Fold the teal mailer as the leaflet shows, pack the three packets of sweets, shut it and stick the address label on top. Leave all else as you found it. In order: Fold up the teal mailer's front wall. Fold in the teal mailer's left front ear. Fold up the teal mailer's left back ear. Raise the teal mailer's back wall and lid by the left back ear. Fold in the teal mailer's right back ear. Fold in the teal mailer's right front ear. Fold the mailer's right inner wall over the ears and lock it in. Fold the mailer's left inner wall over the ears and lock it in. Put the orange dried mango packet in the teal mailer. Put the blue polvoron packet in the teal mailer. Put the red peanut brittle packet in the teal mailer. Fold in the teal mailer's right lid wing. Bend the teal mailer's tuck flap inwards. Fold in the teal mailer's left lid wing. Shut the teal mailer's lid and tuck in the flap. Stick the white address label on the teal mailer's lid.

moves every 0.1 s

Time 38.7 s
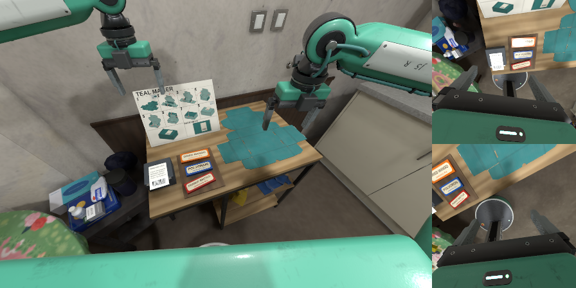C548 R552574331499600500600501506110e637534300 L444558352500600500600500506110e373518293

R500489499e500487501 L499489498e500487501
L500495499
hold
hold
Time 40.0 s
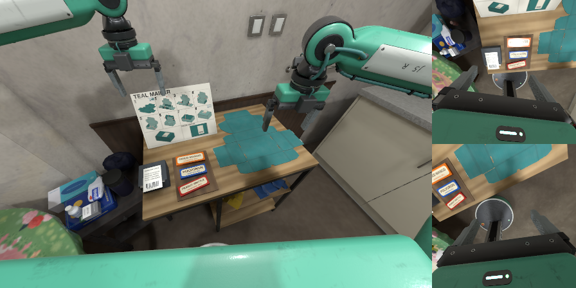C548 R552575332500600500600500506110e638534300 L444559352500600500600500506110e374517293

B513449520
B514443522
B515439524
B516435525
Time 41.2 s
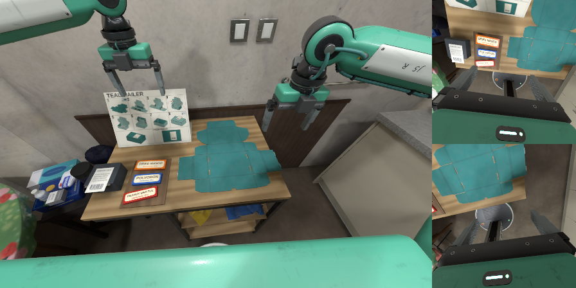C548 R552575331499600500600501506110e637533300 L444559352500600500600500506110e372517293

B510458516
B508465513
B506475509
B504483506
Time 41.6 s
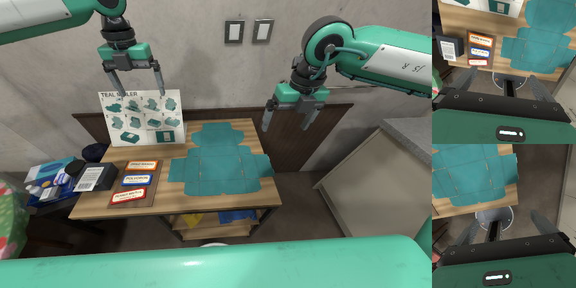C548 R552575331499600500600501506110e637533300 L444559352500600500600500506110e372517292

B502492503
hold
hold
hold
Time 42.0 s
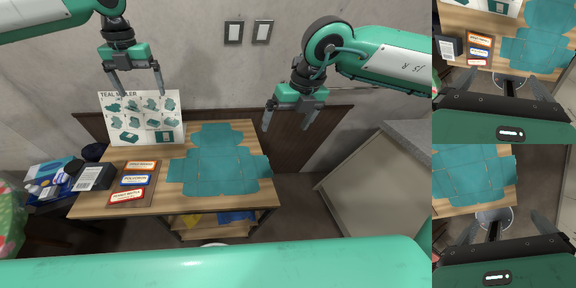C548 R552575331500600500600501506110e638533300 L444559352500600500600500506110e373517293

hold
hold
R499500499
R496500497499501502500
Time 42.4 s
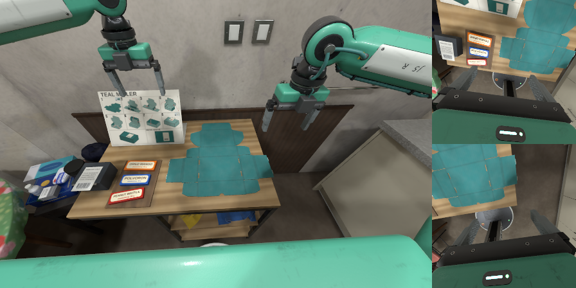C548 R552575331499600500600501506110e637533300 L444559352500600500600500506110e373517293

R492501495498503504500
R487502493496506507500
R482503491494508509500
R477504488491510512500e500505502
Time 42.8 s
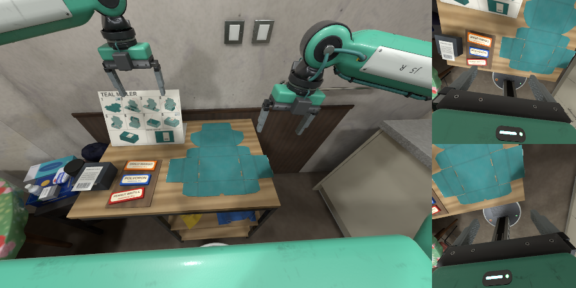C548 R548576329492600495600508499110e638535301 L444559352500600500600500506110e373517293

R473503486489513514500e501505501
R469500485487516516500e500508502
R465496484484518518500e501510502
R463492484480521519500e501512502
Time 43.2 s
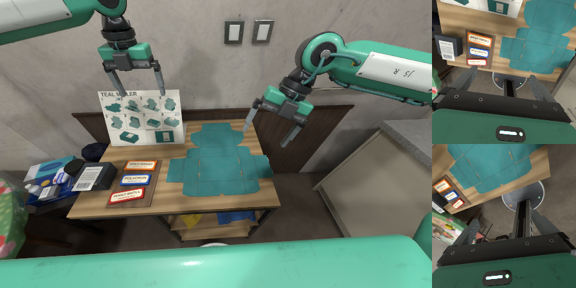C548 R534577323465591480591529472110e638538301 L444559352500600500600500506110e373517293

R460487485476524519500e501514503
R459483489472527519500e502514502
R460477494467529520500e502514501
R462471500462531520500
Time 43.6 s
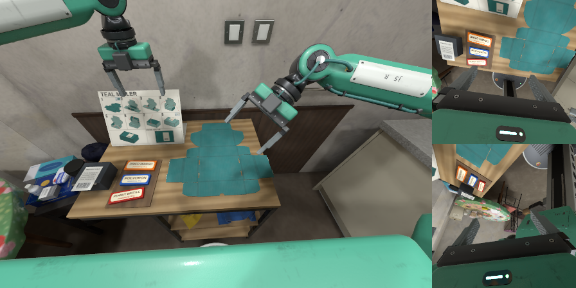C548 R516569318432565468562529427110e639543302 L444559352500600500600500506110e373517293

R466468508458531518500
R471467517454532517500
R476468528450533517500
R484473539446533517500
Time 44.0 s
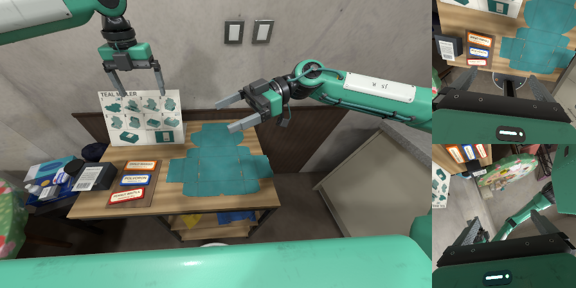C548 R503556326406525477518478404110e639550302 L444559352500600500600500506110e373517293

R492480548443533517500
R500490556440533517500
R509503561438532517500
R516517562438531517500
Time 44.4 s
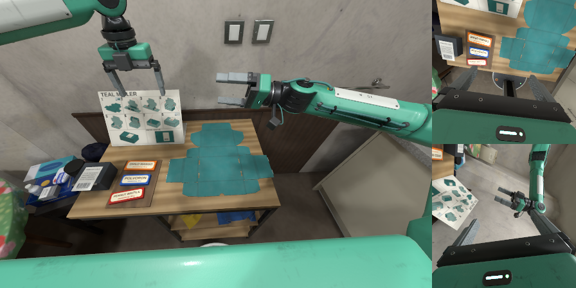C548 R503552349402497517495411455110e640557302 L444559352500600500600500506110e373517293

R521530560439532516500
R525543556439532516500
R527552548441532516500
R527558537444532515500e493511507
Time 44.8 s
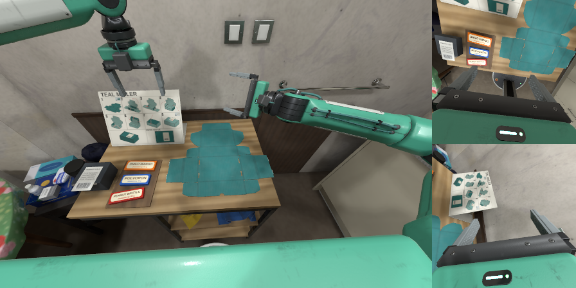C548 R513569373419511558518410541110e640564302 L444559352500600500600500506110e373517293

R525561527447532513500
R522560516451532510500
R520560506453532508500
R518555497457531506500e486503515
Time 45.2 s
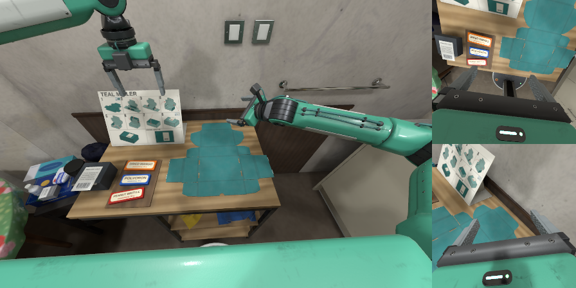C548 R523596382446549568558463572110e636568306 L444559352500600500600500506110e373517293

R516550488461529503500e486500515
R514544482464527500500
R513538477467526498500
R512530474472524497500
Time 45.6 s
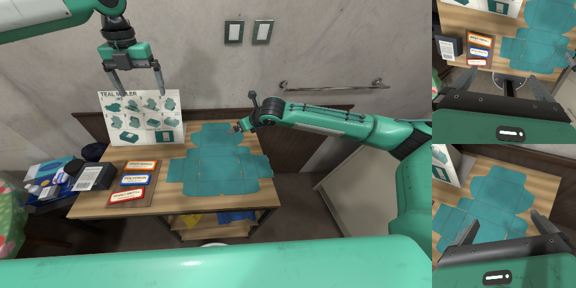C548 R529615375470582549586500551110e630568312 L444559352500600500600500506110e373517293

R511525472475521495500
R510519473477518494500
R508514474480516494500
R507510476484514494500
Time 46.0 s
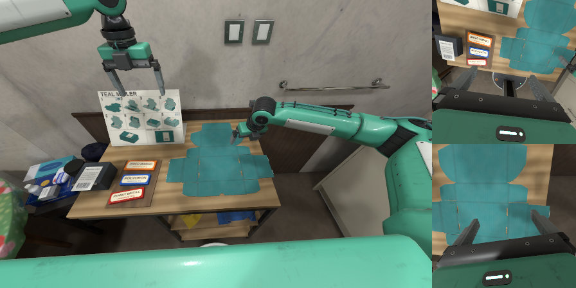C548 R534625363488596524597506522110e625569316 L444559352500600500600500506110e373517293

R506507479487511494500
R506504483489509495500
R504502487492506496500
R502501491495504497500
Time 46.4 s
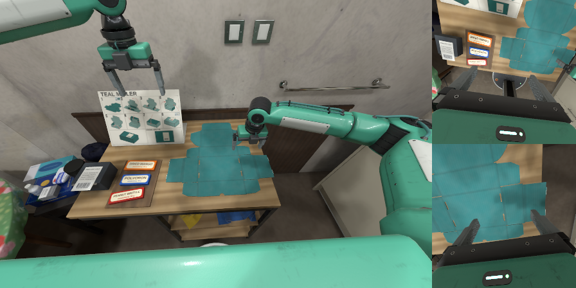C548 R536627356498600509600501508110e623570318 L444559352500600500600500506110e373517293

R501500495
hold
R501499499
hold
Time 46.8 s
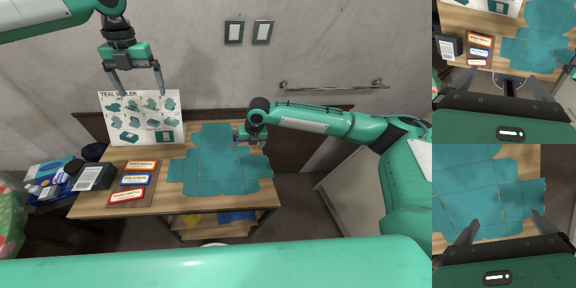C548 R536627355500600507600500506110e622570318 L444559352500600500600500506110e373517293

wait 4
R500498498
hold
R500499499
hold
L501500498500501500500
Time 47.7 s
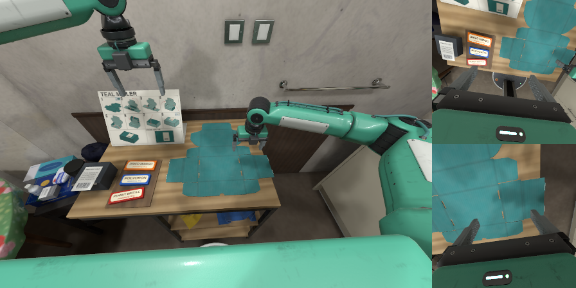C548 R536627355500600507600500506110e622570318 L444559352500600500600500506110e373517293

L509516489500510500500
L520535478500522500460
L527546472500528500460e500517511
L528547471500530500460e503517513
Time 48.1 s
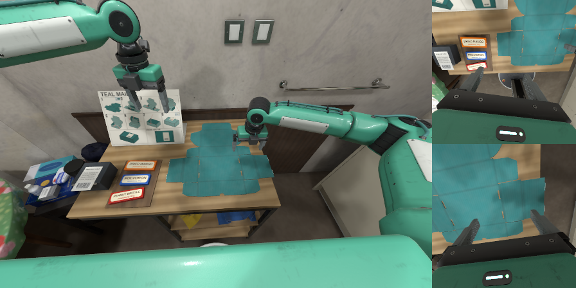C548 R536627355500600507600500506110e622570318 L451572345500600500598500479074e373522295

L528547470500530500460e506518515
L528548470500530500460e509520517
L528547471500530500466e512521519
L527547471500529499500e515522520
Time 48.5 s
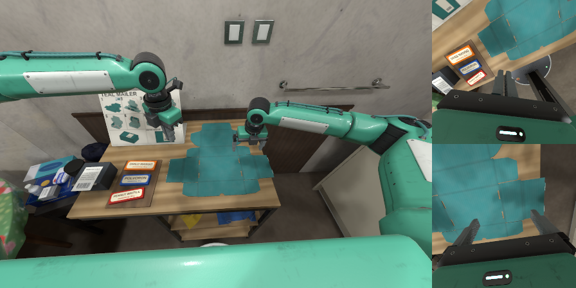C548 R536627355500600507600500506110e622570318 L463593333499600500579501438000e376530302

L528548470500530499500e517522521
L527547470500530500500e522523523
L527547471500529500500e524524523
R499500499 L527547472500529500500
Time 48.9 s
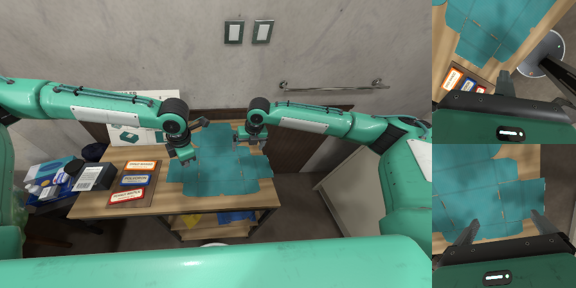C548 R536628355500600507600500506110e622570318 L474611322499600500549501413000e385539312

R491510498 L527547473500527500500
R480523498500500500475 L525545477500523499500
R473531498 L522545483500517499500
R472531498 L519543490500511500500e528526514
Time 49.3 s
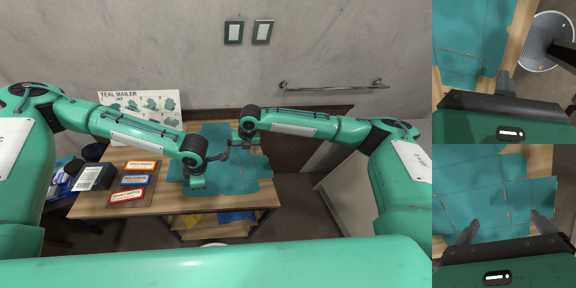C548 R529636355500600507600500506110e616575321 L486634311500600500511500401000e398552321

R472532497 L518543494500506500500
R473531497 L517541498
R482521497 L511529499
R493506499
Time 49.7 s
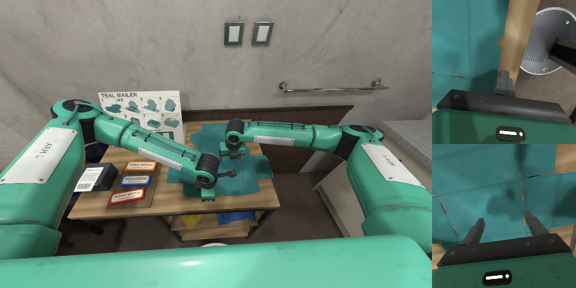C548 R519650354500600507600500506085e606583324 L493652310499600500506500400000e408564324

L500500499
hold
hold
L500499500
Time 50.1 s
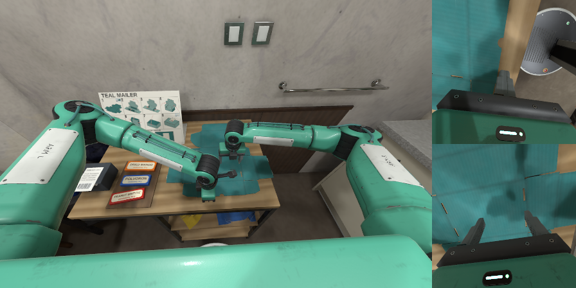C548 R519650354500600507600500506085e606583325 L494652310500600500506500400000e408565324

hold
hold
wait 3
L499498498
hold
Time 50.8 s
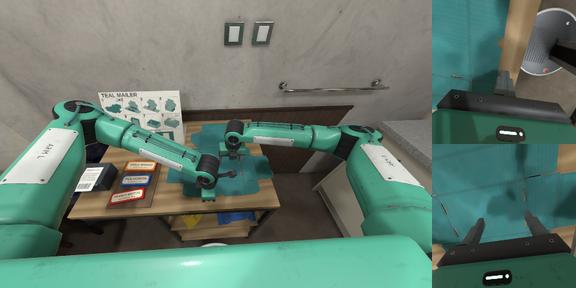C548 R519650354500600507600500506085e606583324 L494652310500600500506500400000e408564324

hold
hold
R500513500 L499509500
R501526500 L499518500
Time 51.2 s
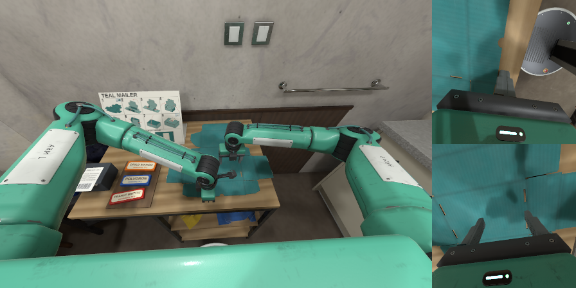C548 R519654354500600507600500506085e606584324 L493655310500600500506500400000e408565325

R501529500500501500500 L498522500
R500523500 L498519500
R500516499 L499515499
R500511499 L500509499
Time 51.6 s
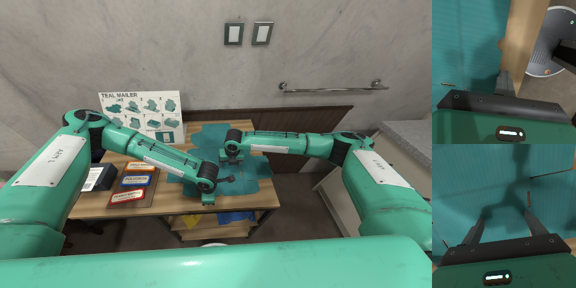C548 R519662355500600507600500505085e605589324 L493662311500600500506500400000e409571324

R500510499 L500504499
hold
hold
R500512499 L499502503
R500513499 L499501507
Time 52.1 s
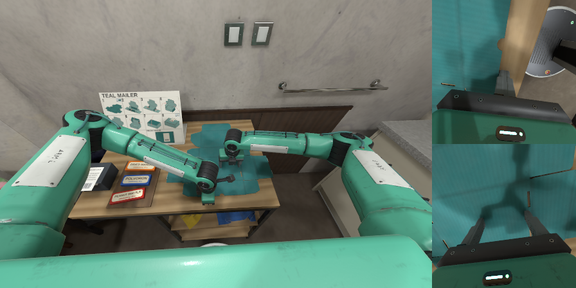C548 R519662355500600507600500505085e605590324 L493662311500600500506500400000e408572325

R500514499 L499500508
hold
L499497505
L499492506
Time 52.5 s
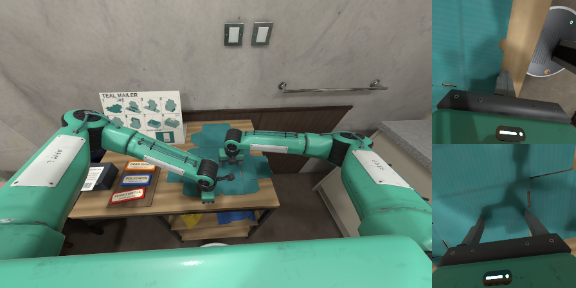C548 R519662356500600507600500505085e605590325 L493662313500600499506499400000e408571325

L500487506
L500485507
L500483508e498485501
L500483509
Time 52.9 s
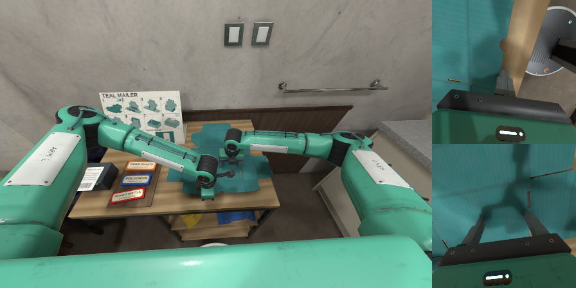C548 R519662356500600507600500505085e605590325 L493657314500600499506499400000e407567325

L500485510
L500488510
hold
L501499504
